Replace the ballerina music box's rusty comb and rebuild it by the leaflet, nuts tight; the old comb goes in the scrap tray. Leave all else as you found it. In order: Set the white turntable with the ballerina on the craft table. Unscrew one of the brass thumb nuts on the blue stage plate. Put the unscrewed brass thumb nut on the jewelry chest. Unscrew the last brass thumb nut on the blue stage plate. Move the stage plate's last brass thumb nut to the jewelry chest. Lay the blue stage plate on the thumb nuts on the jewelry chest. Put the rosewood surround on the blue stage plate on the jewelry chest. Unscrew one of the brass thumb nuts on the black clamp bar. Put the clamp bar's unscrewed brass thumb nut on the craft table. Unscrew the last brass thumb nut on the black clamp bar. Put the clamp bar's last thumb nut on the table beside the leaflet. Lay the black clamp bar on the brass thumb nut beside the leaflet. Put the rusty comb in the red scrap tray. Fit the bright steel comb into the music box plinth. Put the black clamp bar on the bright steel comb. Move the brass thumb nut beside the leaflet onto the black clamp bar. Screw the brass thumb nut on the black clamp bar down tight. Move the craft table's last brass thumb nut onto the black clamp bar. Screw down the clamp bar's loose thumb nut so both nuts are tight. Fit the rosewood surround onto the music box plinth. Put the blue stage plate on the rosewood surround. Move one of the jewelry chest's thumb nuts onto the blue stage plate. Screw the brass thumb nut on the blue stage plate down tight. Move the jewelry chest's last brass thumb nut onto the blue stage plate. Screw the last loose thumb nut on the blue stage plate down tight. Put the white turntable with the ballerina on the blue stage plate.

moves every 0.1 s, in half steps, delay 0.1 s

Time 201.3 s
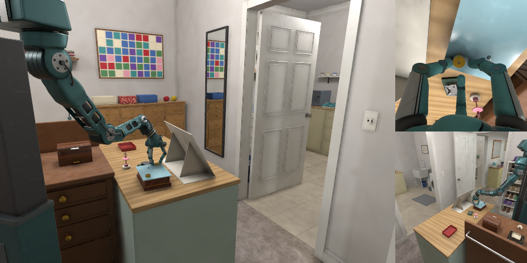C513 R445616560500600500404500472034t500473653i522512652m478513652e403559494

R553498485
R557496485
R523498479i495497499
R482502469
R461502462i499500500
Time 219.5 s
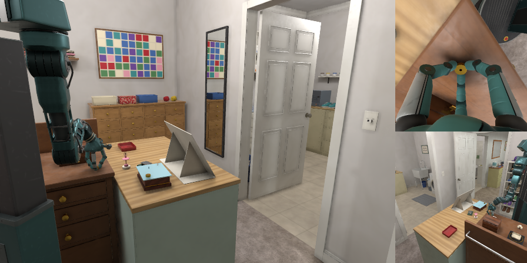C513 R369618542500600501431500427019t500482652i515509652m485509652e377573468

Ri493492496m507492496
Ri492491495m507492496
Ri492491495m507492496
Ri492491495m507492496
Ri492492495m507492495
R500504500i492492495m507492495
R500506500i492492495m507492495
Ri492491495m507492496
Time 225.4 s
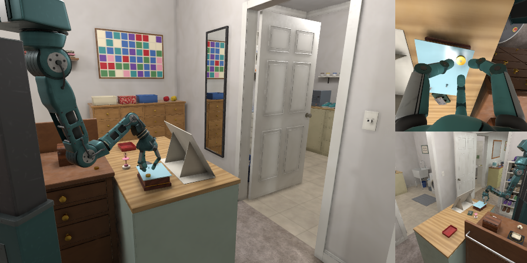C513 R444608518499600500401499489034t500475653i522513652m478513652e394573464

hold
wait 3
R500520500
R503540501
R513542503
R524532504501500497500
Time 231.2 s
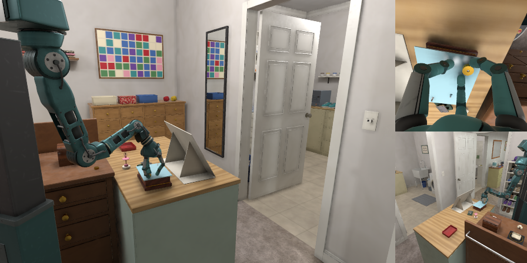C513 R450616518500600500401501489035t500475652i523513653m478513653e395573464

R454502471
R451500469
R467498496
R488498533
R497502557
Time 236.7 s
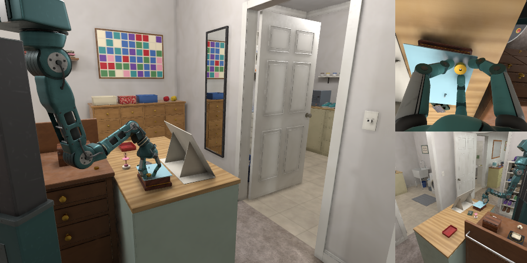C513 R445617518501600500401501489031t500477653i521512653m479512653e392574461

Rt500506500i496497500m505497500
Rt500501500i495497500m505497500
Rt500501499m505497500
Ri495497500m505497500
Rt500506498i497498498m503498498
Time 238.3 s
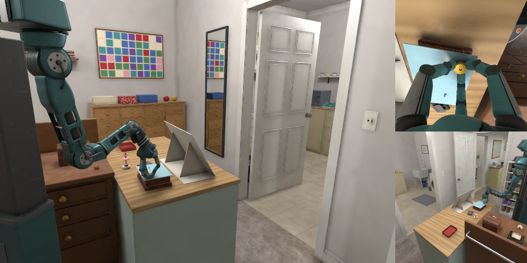C513 R445617518501600500401501489018t500481653i515509652m486508652e392574461

R497498499500480500500
R497498499500478500500
R497498499500472500500
R497496499500468500500
R498496501500466500500
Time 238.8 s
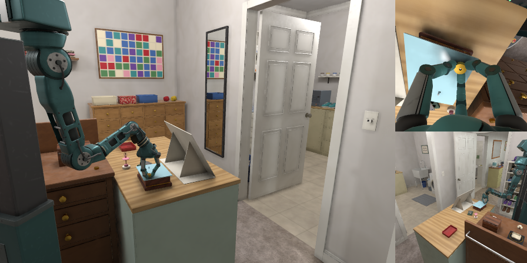C513 R445617518501600500405501470018t500481653i515509652m486508652e391574459

R498494501500464500500i491493494m509493494
R498490501500466500500i490493494m509493494
R498488501500472500500i490493494m509493494
R498488501502482499500i490493495m509493495
R500486500i491493495m509493495
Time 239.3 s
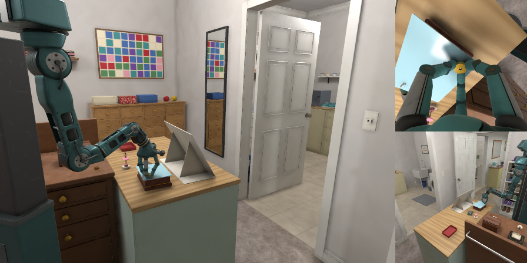C513 R444616518500600499418500443018t500481653i515509652m486508652e391575457

R501488502i490493494m509493494
Ri490493494m510493494
R500498500t500509496i492493495m508494495
Rm506496497
Ri492495496m507496496
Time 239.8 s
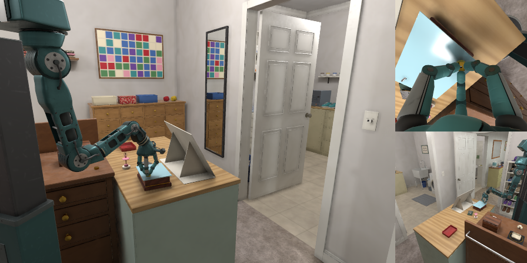C513 R444614518501600500420501440010t500488650i513507651m489507651e391575457

Rt500504498m508496496
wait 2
Rt500502499i493496497m506496497
Rt500496501i499500499m500500499
Rt500489502i506504501m492505501
Rt500487502i509505501m490506502
Rt500487502i510506502m490506502
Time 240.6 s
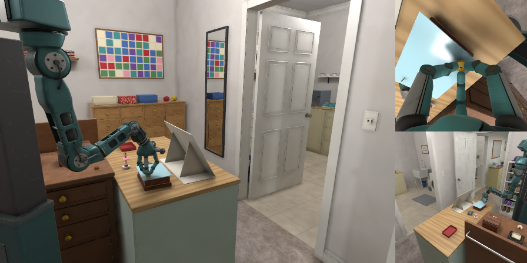C513 R444615518501600500420501441018t500482651i515509651m485508651e391575457

Rt500495501i506503501m495503501
hold
Rt500501500
hold
Ri499500500
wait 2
R500502500501514502500
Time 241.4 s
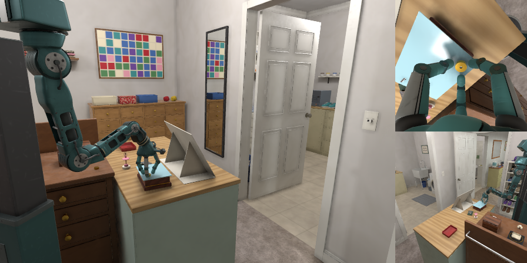C513 R444615518501600500420501441034t500474653i522513652m478513652e391575457

R500504500499530503500
R500504500498536501500
R501502502500532500500
R500502500500520500500
hold
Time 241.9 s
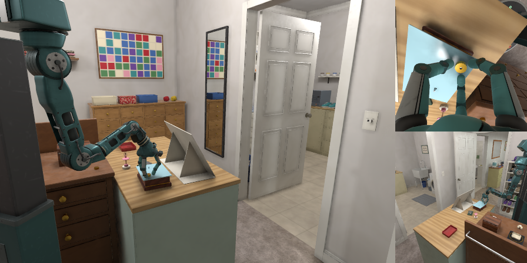C513 R444616518499600500407500462034t500475653i522513652m478513652e392574459

hold
hold
R500502500500514500500
R500504500500530500500
R501504502500536500500
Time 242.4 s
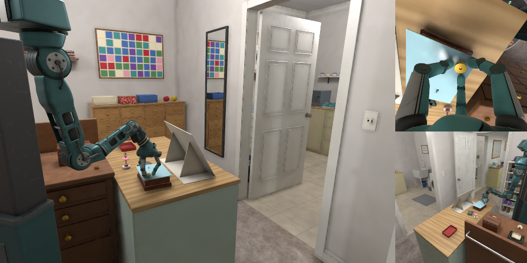C513 R444616518499600500405500470034t500475653i522513652m478513652e392574459

R503504501500532500500
R514502502500520500500
R526500503
R530500503
R526500503
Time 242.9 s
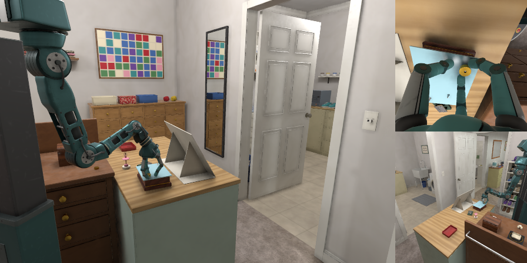C513 R448617518499600500401499489034t500475653i522513652m478513652e394574463

R499500489
R470500475
R454500467
R454500467
R472500498m503498499
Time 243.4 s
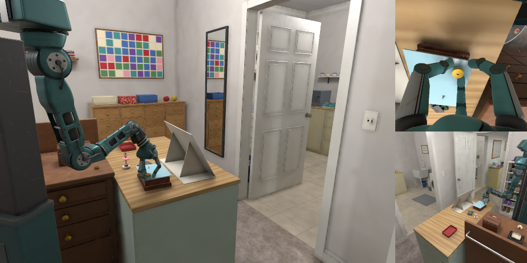C513 R444617514500600500401500489035t500475653i522513652m476514653e392574459

R489500537498500501500
R495500556
R494502559
R511502526t500506498
R534498492
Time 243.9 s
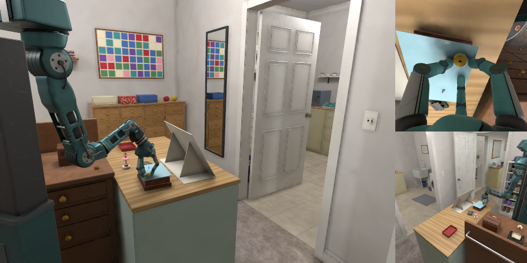C513 R441617523499600499401499489034t500474653i522513652m478513652e393574464

R550498475t500501500
R551498477t500499500
R518500478
R476500474t500499500
R453500470
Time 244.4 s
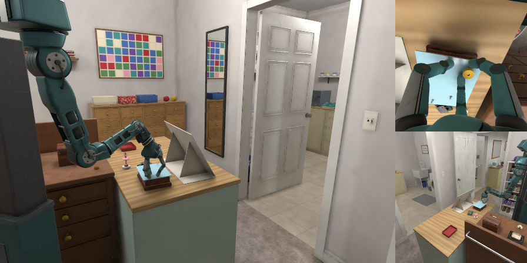C513 R449617517499600500401499489035t500475652i522513653m477513652e395573463

R453500468
R470500497
R488500535
R496500555
R496502558t500504499
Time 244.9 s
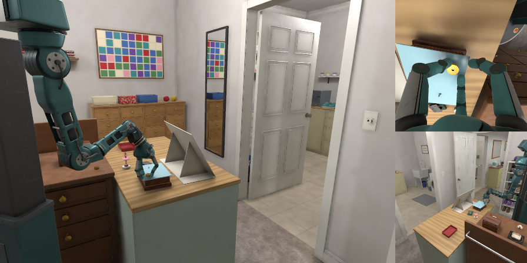C513 R441616517500600500401500489037t500469654i522513653m478513652e391574459

R512502528t500506499
R534498492
R547498474t500501500
R550498475t500499500
R520500477t500499500
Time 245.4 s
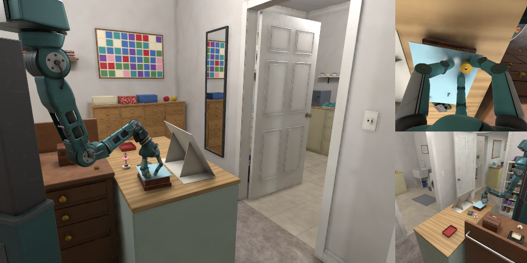C513 R448616519499600500401499489035t500475652i524514653m478513652e395573464

R479500475
R453500470
R450500467
R469500496
R488500535
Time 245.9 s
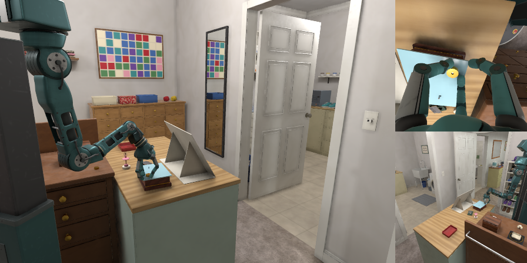C513 R441616513500600500401500489034t500475652i522513653m478513652e390575457

R497500557
R496502560t500504499
R512502528t500506498
R532498493
R547498474t500501500
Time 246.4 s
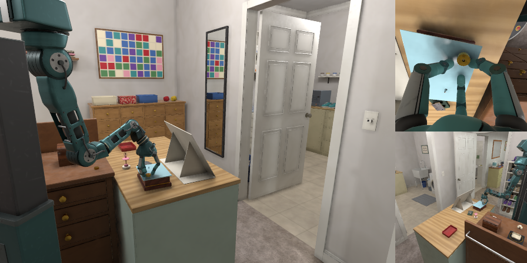C513 R443617523499600499401499489034t500475652i523513653m478513652e393573465

R550498475t500499500
R520500477
R479500475
R453500470
R452500466
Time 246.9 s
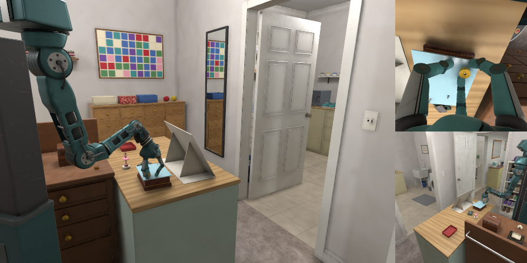C513 R447616516499600500401499489036t500474652i522513653m475514653e394574462

R469500496
R488500535
R496500555
R496502560t500504500
R512502528t500506499
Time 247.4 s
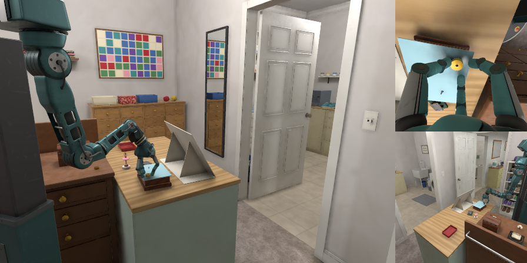C513 R441616520499600500401499489036t500471653i522513653m478513652e392574462

R532498493
R547498474t500501500
R550498475t500499500
R520500477t500499500
R479500475
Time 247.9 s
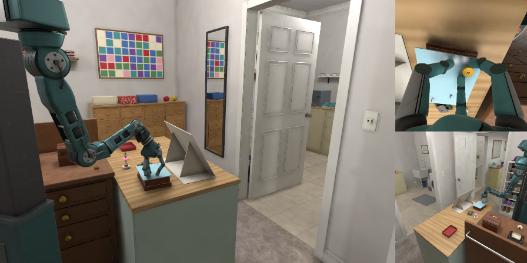C513 R450616518499600500401499489034t500475653i523513653m478512652e396573464

R453500470
R452500466
R469500496
R488500535
R497500557
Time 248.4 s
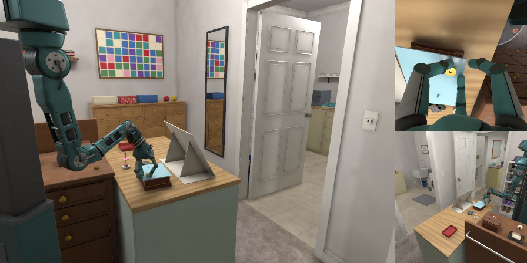C513 R441616514500600500401500489035t500473653i522513653m478513652e390575458

R496502560t500504499
R512502528t500506498
R534498492t500502500
R547498474
R550498475
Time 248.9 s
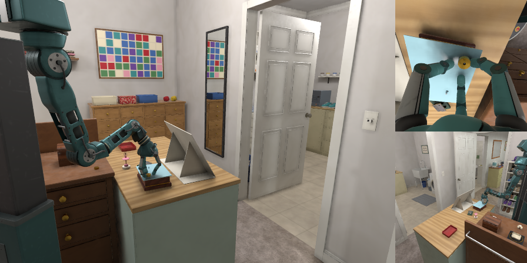C513 R445616521499600499401499489036t500475652i525514653m478513652e394573465

R519500475
R479500475
R454500471
R451500469
R469500496
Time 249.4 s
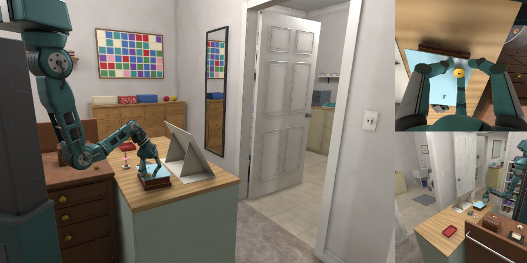C513 R444616514499600500401499489035t500475653i522513653m476514653e392574460

R487500533
R496500555
R496502558
R506506517t500506498
R521504476t500502499
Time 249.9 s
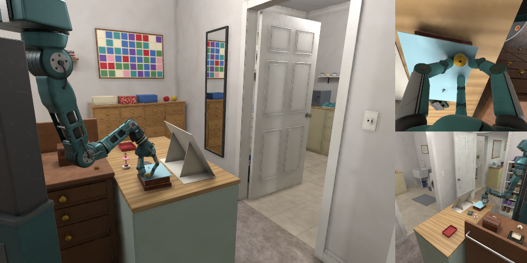C513 R441617523499600499401499489034t500474653i522513653m478513652e393573464

R517502467
R510500484t500499500
hold
hold
hold
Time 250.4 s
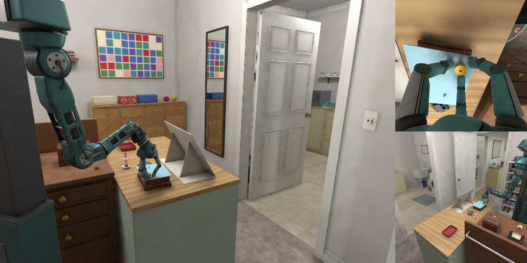C513 R444617518499600500401499489033t500475652i522513653m478512652e393574462

hold
R500500500
R504500500
hold
hold
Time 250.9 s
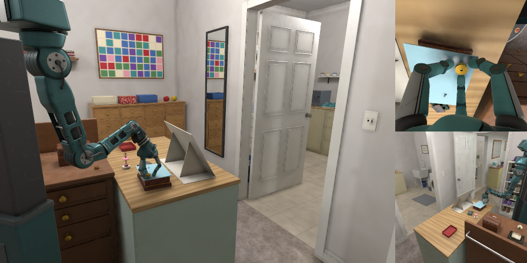C513 R445617518499600500401499489033t500475652i522513652m478512652e393574462

hold
hold
R500500500t500502500i498499500m502499500
Rt500504500i496498500m504498500
Rt500504500i496498500
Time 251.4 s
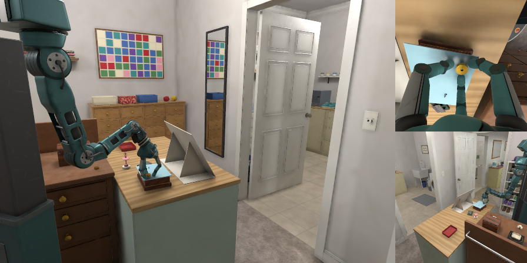C513 R445617518499600500401499489032t500476652i521512652m479512652e393574462

Rt500504500i496497500m504498500
Rt500504500i496497500m504498500
Rt500504500i499500500m504498500
Rt500504500m504498500
Rt500501500i497498499m501499499
Rt500503498i492496497m505497497
